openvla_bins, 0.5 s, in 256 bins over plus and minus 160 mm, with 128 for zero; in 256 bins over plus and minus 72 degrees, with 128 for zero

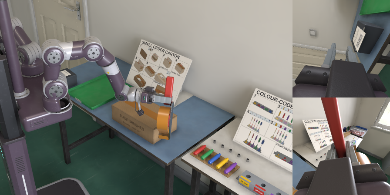R 105 10 1712, 97 15 -21, -23 17 -96, 26. L -645 -166 2310, 77 -35 54, 0 84 54, 30. Base. Camera 2014, 0 -84 -54

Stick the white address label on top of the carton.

128 129 128 128 128 128 0 129 141 136 128 128 128 81 128 128 128
